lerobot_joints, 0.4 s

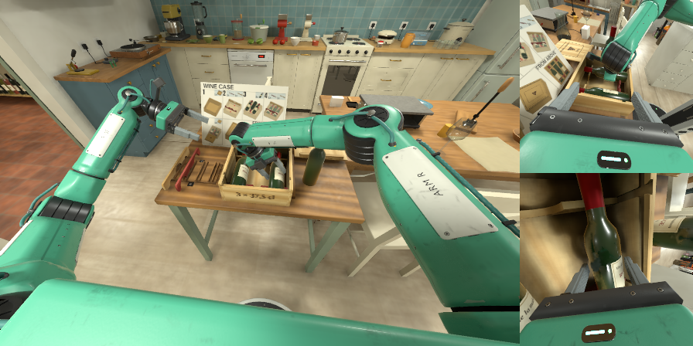R joints 95 -6 -115 65 -87 102 68, 623 5 58, 0 -58 -81, 1 -81 58, 67. L joints 50 47 -25 86 -62 86 -57, 637 274 240, 4 -91 -40, -100 -5 1, 100. Torso joints 574. Base. Head 7 46. Camera 136 11 565, 69 8 -72, 11 -99 0
{"right_j1.pos": 94.8, "right_j2.pos": -6.4, "right_j3.pos": -115.4, "right_j4.pos": 64.7, "right_j5.pos": -87.4, "right_j6.pos": 102.1, "right_j7.pos": 67.9, "right_grip.pos": 61, "left_j1.pos": 50.0, "left_j2.pos": 46.6, "left_j3.pos": -25.1, "left_j4.pos": 85.7, "left_j5.pos": -62.0, "left_j6.pos": 86.3, "left_j7.pos": -57.4, "left_grip.pos": 91, "t1.pos": 573.9, "forward.pos": 0.0, "left.pos": 0.0, "turn_left.pos": 0.0, "pan.pos": 6.5, "tilt.pos": 46.1}

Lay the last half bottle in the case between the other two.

{"right_j1.pos": 103.1, "right_j2.pos": -7.2, "right_j3.pos": -112.9, "right_j4.pos": 66.4, "right_j5.pos": -82.3, "right_j6.pos": 104.8, "right_j7.pos": 66.4, "right_grip.pos": 61, "left_j1.pos": 50.1, "left_j2.pos": 46.6, "left_j3.pos": -25.1, "left_j4.pos": 85.8, "left_j5.pos": -62.0, "left_j6.pos": 86.2, "left_j7.pos": -57.3, "left_grip.pos": 91, "t1.pos": 573.7, "forward.pos": 0.0, "left.pos": -0.1, "turn_left.pos": 0.0, "pan.pos": 6.5, "tilt.pos": 46.1}
